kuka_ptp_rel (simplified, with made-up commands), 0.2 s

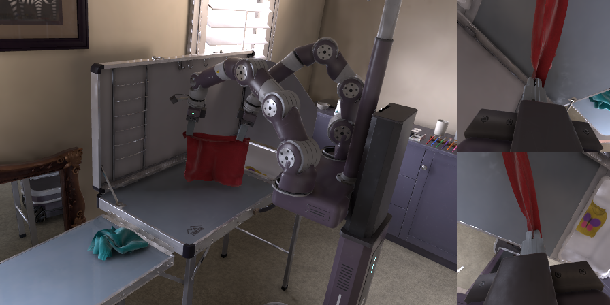R joints -20 1 31 103 -1 31 -14, 426 -60 1026, 23 7 -97, 56 -82 7, 2. L joints -13 38 12 66 2 52 -132, 592 60 1028, 20 -7 -98, -57 81 -17, 2. Torso joints 713. Base. Camera -379 1268 1580, 50 -78 -37, -81 -57 11

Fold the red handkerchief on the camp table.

R: PTP_REL {A1 4.31, A2 -3.42, A3 -0.78, A4 2.00, A5 0.40, A6 0.24, A7 -4.47}
R: GRIP(2.0)
L: PTP_REL {A1 -2.70, A2 0.64, A3 -1.54, A4 -2.41, A5 0.00, A6 1.35, A7 2.10}
L: GRIP(4.3)
